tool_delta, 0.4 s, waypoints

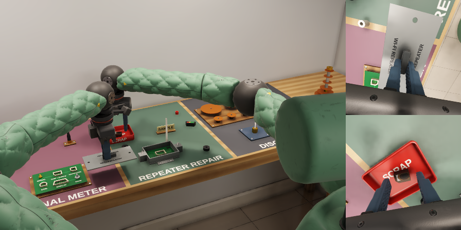R -223 736 1288, 0 100 0, 100 0 -2, 48. L -226 694 1044, 0 100 0, 39 0 -92, 11. Camera 1560, -1 47 88, 100 2 0

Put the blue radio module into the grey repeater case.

R520576474500500518499 L500500499500500500489
